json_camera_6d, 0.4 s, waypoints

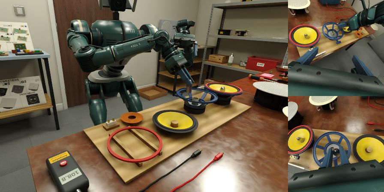R 184 -56 682, 56 83 -2, -48 31 -82, 22. L 208 -219 877, -9 89 -45, -99 -11 -3, 110. Base. Camera 332, 4 -93 -37
{"right": {"position": [0.184, -0.056, 0.682], "rotation": [0.675, -0.468, -0.571, -0.481, 0.307, -0.821], "gripper": 0.022}, "left": {"position": [0.208, -0.219, 0.877], "rotation": [0.072, -0.440, -0.895, -0.994, -0.109, -0.026], "gripper": 0.110}, "base": [0.000, 0.000, 0.000]}

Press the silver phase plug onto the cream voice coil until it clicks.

{"right": {"position": [0.221, -0.043, 0.697], "rotation": [0.690, -0.479, -0.543, -0.440, 0.318, -0.840], "gripper": 0.012}, "left": {"position": [0.208, -0.219, 0.877], "rotation": [0.072, -0.441, -0.895, -0.994, -0.110, -0.025], "gripper": 0.110}, "base": [0.000, 0.000, 0.000]}
